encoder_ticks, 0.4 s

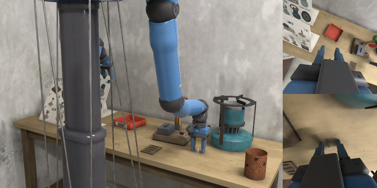R joints 0 8 70 0 -79 -1, 473 -218 14, 0 0 -100, 1 -100 0, 42. L joints 16 -10 146 2 -100 -3, 421 302 344, 57 12 -82, 20 -98 0, 35. Torso joints 845. Base. Camera -949 -783 666, 82 52 -24, 54 -84 0
2051,2143,2850,2047,1152,2037,42,2226,1934,3704,2074,907,2013,35,845,0,0,2048

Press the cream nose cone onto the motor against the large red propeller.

2051,2144,2848,2047,1152,2037,0,2226,1934,3704,2074,907,2013,35,845,0,0,2048
